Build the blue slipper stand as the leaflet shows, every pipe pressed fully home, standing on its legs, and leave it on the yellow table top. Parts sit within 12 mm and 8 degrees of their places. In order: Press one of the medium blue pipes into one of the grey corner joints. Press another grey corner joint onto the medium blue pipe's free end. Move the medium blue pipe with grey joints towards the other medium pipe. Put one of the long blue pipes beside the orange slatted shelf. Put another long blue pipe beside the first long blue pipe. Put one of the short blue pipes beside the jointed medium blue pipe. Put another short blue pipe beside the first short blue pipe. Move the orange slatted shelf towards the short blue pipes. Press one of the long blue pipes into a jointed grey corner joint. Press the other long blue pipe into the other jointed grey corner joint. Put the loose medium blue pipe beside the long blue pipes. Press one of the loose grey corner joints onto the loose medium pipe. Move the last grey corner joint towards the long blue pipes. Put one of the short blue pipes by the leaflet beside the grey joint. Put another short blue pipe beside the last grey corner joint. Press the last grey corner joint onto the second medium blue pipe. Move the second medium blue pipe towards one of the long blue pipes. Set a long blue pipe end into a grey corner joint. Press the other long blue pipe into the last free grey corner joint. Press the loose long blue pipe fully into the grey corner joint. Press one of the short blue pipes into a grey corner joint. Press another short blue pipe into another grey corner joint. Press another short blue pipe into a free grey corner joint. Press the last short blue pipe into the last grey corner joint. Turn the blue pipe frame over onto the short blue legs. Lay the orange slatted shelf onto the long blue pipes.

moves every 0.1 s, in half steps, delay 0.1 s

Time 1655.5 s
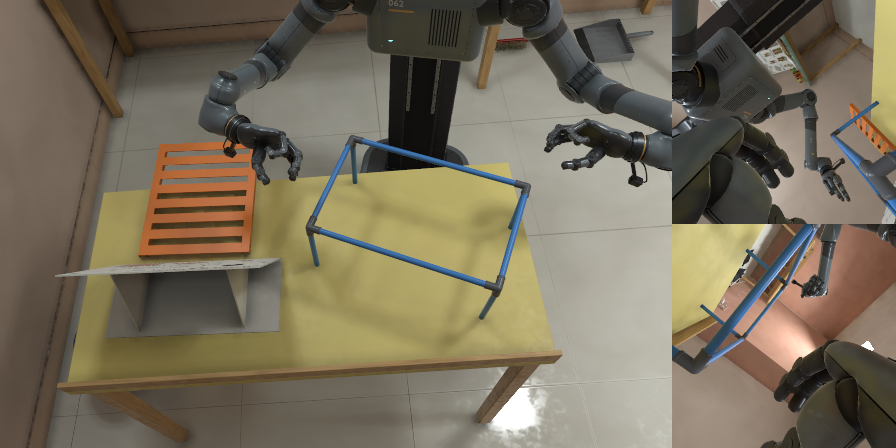C560 R458745423524500403597500524039t517519624i526574625m506575624r487540566e443776542 L607751433408500460540500408039t516481623i526425625m506425625r487460567e643777509

hold
hold
R497500503503502500500t500496500i500504500m500504500 L500494500504498498500t500504500i500495500m500495500
R492502506506506500500t500490500i501510500m500510500 L501490499508496500500t500506500i501494500m500494500
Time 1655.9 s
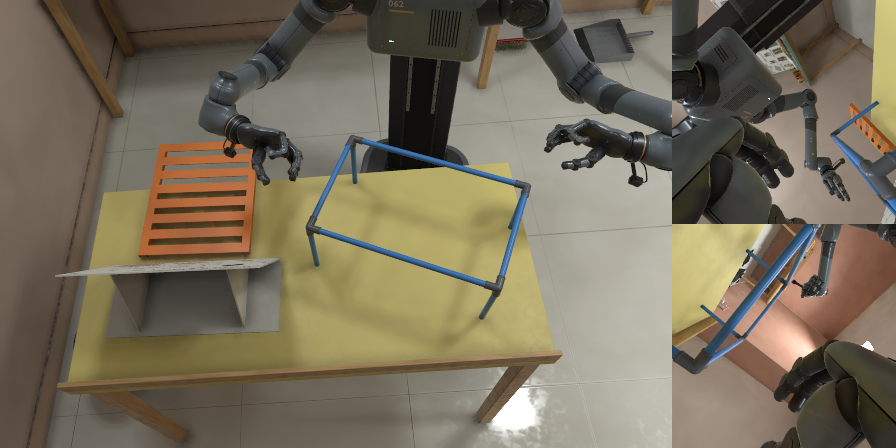C560 R457745423524501403597500524041t517518624i526575625m506575624r487540566e443776542 L607750433409501460540501409041t516482623i526424625m506424625r487460567e643776509

R485506511510512498500t500485500i501515500m500515500 L501482499514492499500
R480510517517518496500t500484500i502516500m500516500 L501474499520488499500
R474512520521524495500 L501468499528486498500i500499500m500499500
R470514522524526494500 L503464497531484498500
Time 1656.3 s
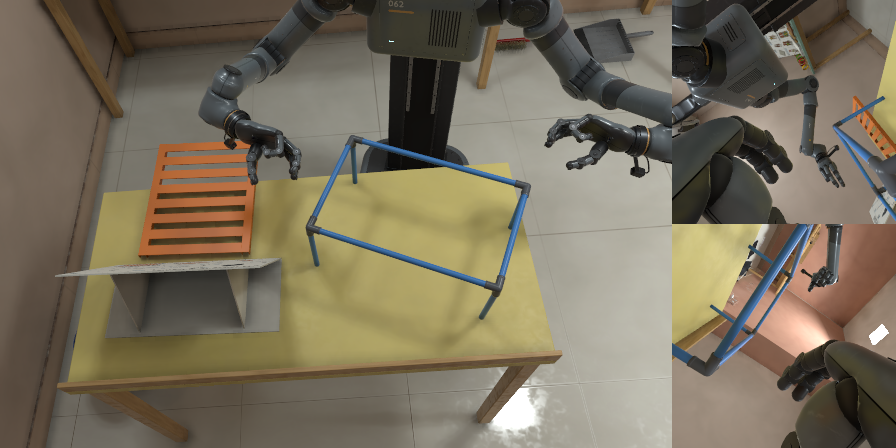C560 R453748426511512401599495511075t517501624i528593625m506593624r487540566e441774549 L607746432412509453548514413051t516487623i527420625m506419625r487460567e646775511

R469516520524526494500 L501462496531484498500
R469516520524526494500 L501462496531484498500
R469514520525526496500 L503462494531484498500e526476515
R469514520525526496500 L503462494531482498500
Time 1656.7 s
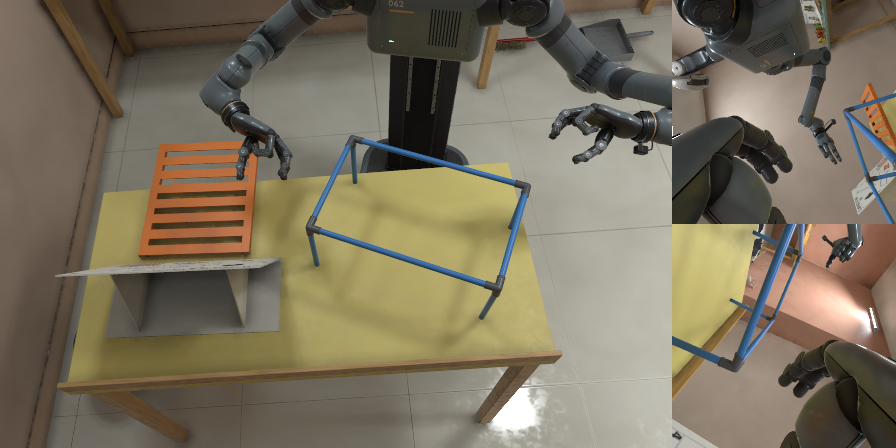C560 R445752431493530405599491490079t516499624i528594625m506595624r487540566e439770558 L608738431419522446558532425051t516487623i527419625m506419625r487460567e651771514

R469514520524528494500 L501460496531482498500
R469516520524528494500 L500460494531484498500
R468516517524526494500 L501462493533484500500
R468514517524526494500 L501464493531484501500
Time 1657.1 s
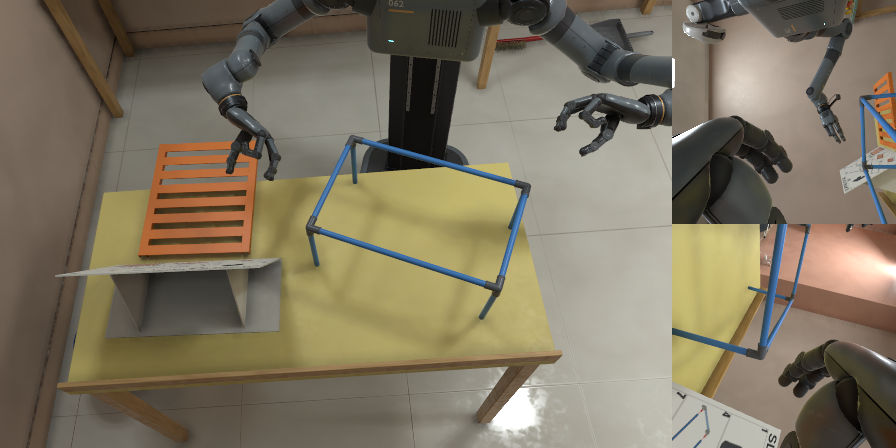C560 R437756435476547415594491468079t516499624i528594625m506595624r487540566e436765564 L608730430426537444567548443051t516487623i527419625m506419625r487460567e656765515

R468516517524528494500 L503466494530482503500e523470513
R468516517524528494500 L503470494530482503500e522470514
R468516517525526493500 L503474494530484508500e518474513
R466518518525526493500 L502476491530484511500
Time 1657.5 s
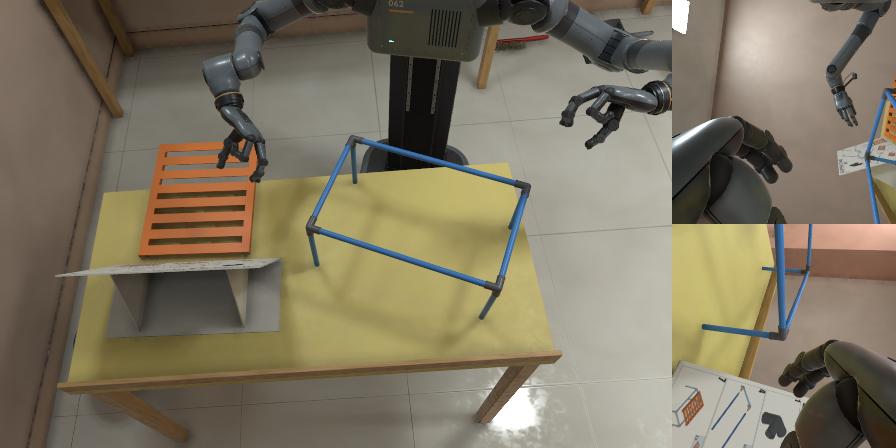C560 R430760439463563432586495449079t516499624i528594625m506595624r487540566e433761565 L609724428432549445572560465051t516487623i527419625m506419625r487460567e661758518

R466524518522526490500 L502480491530484511500
R467528516519526488500 L503480494528484511500
R466532518516526482500 L503480494528482511500
R464534519513528479500 L503480494529482513500
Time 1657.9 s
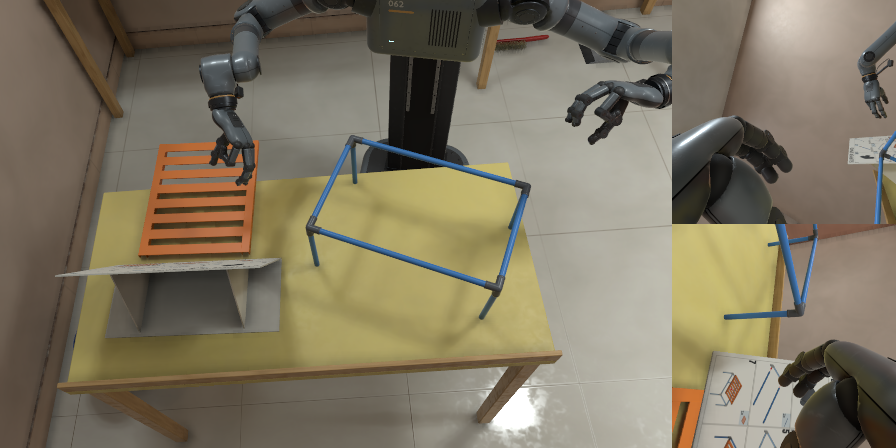C560 R422766444458575450573496432079t516499624i528594625m506595624r487540566e432760565 L610720427435555448569571489051t516487623i527419625m506419625r487460567e663754521

R464538519512528478500 L504480493529484513500
R463540518512526478500 L502480491530484511500e517466520
R463540518512526478500 L502480491530482511500
R463538518510526477500 L503480494528484511500
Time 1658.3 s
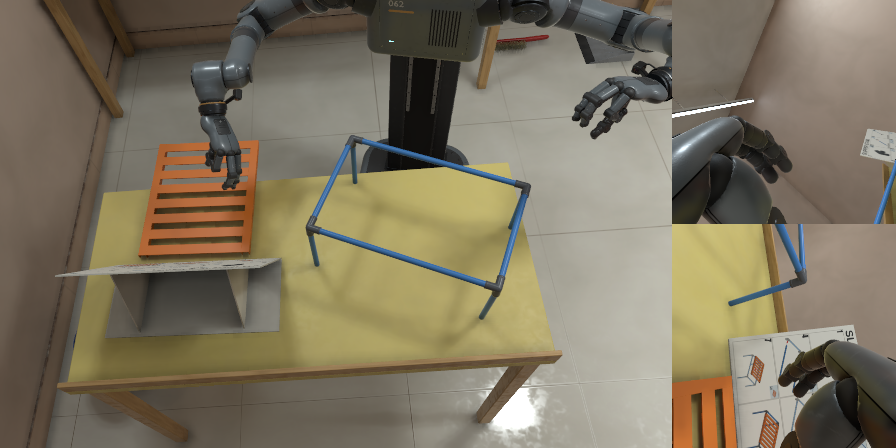C560 R414775448462586465557492418079t516499624i528594625m506595624r487540566e434762566 L610716425436561454562577515051t516487623i527419625m506419625r487460567e667747525

R463538518510526477500 L503482494525486511500
R463540518512526478500 L503486494522486509500
R463540518512528478500 L501490496516490506500
R463540521510528477500 L500494497510494504500
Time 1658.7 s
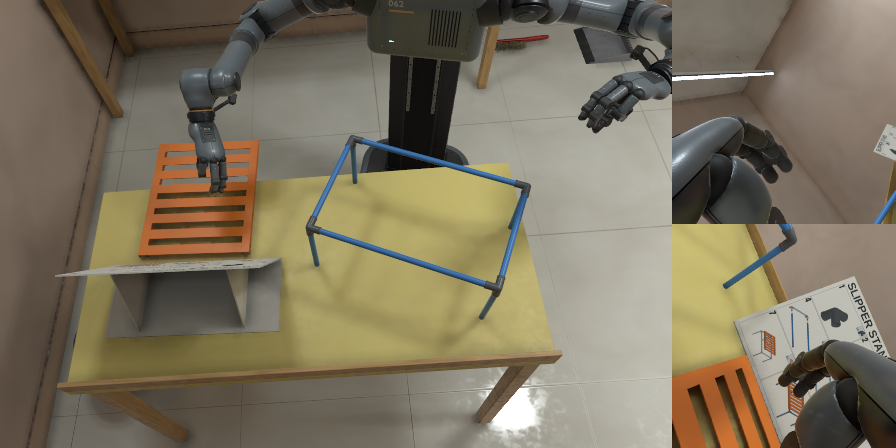C560 R406784453472594479538491408079t516499624i528594625m506595624r487540566e435764565 L611713424436564458555577533051t516487623i527419625m506419625r487460567e668742527

R463540521510526477500
R461540519512526478500
R463540518512526478500
R463540518512526478500
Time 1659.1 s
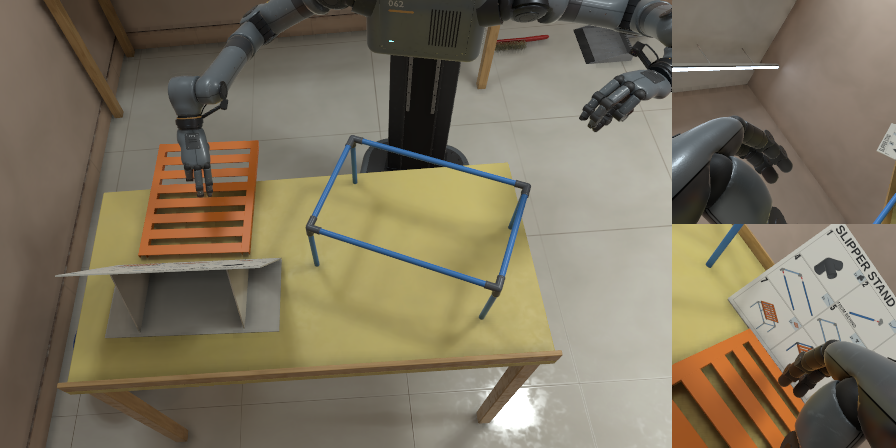C560 R398793457486599491517494402079t516499624i528594625m506595624r487540566e435765564 L611713424436565458554576535051t516487623i527419625m506419625r487460567e669741527

R466536518510524480500
R471530514508520483500
R479522511505514488500
R486514506504510493500
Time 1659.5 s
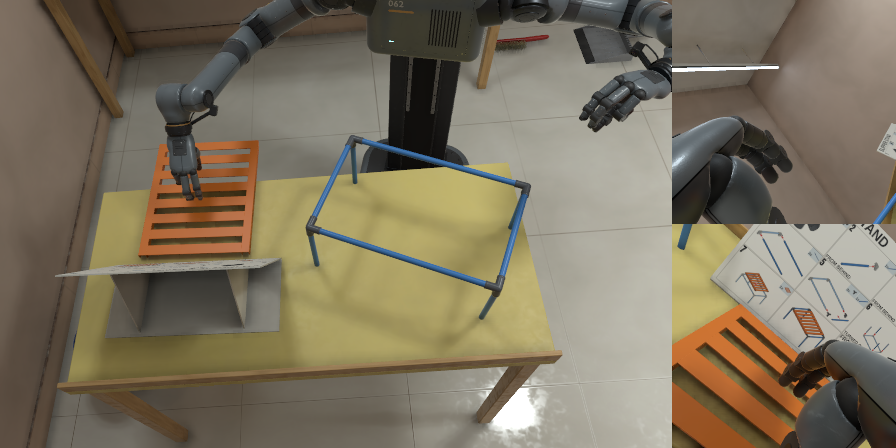C560 R393800461498600499502499400079t516499624i528594625m506595624r487540566e435765561 L611713424436565458554576535051t516487623i527419625m506419625r487460567e668741527

hold
hold
hold
R500504500
R501510499
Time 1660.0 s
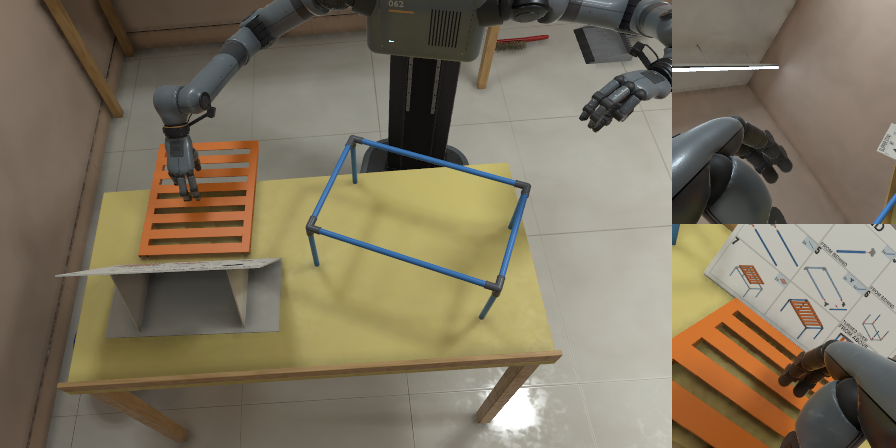C560 R392800461500600500499500400079t516499624i528594625m506595624r487540566e435765561 L611713424436564458554576535051t516487623i527419625m506419625r487460567e668741527

R503518497
R503522494
R503526494
R504526496
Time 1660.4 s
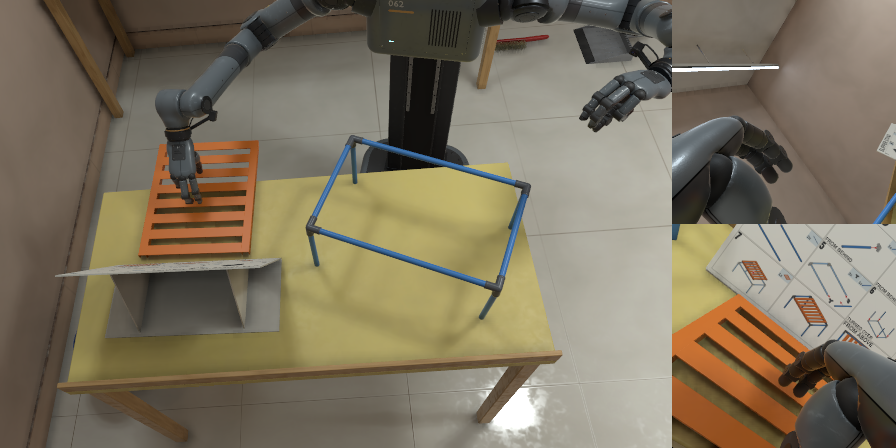C560 R392804460500600500500500400079t516499624i528594625m506595624r487540566e436766560 L611713424436564458554576535051t516487623i527419625m506419625r487460567e668741527

R503520497
R501512499
hold
hold
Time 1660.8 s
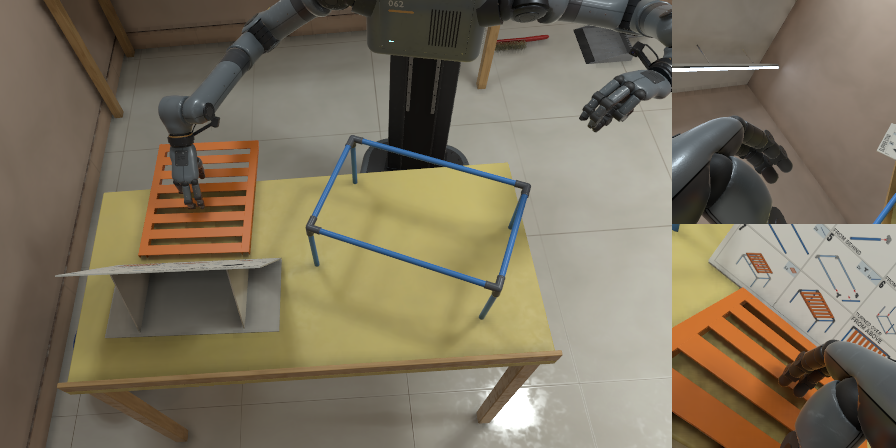C560 R393808459500600500500500400079t516499624i528594625m506595624r487540566e437767560 L611713424436564458554576535051t516487623i527419625m506419625r487460567e668741527

R500500500
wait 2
R500502497
R500506497
R500512497
R500516500
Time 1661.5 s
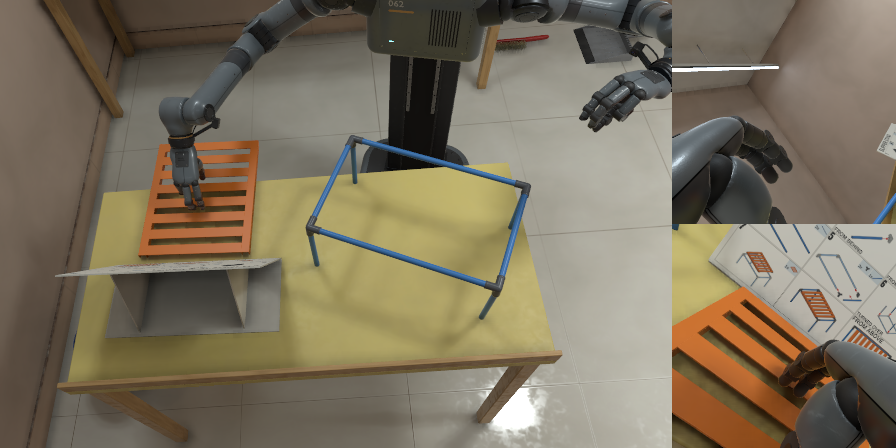C560 R393809459500600500500500400079t516499624i528594625m506595624r487540566e437768559 L611713424436564458554576535051t516487623i527419625m506419625r487460567e668741527

R500516500
R500516500
R500514500
R500512500
